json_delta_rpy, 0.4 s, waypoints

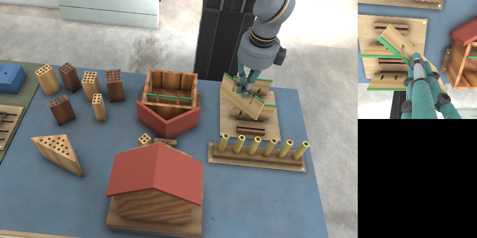R 568 0 995, 0 1 -100, 73 -69 0, 11. Base. Camera 1177 -196 1666, -58 0 -81, -8 100 6

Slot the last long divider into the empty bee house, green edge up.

{"arm": {"position": {"x": -22.6, "y": -62.1, "z": -0.2}, "rotation": {"roll": 0.1, "pitch": 0.8, "yaw": -35.6}, "grip": 0.00}, "base": {"forward": 0.0, "left": -0.6, "turn_left": 0.0}}
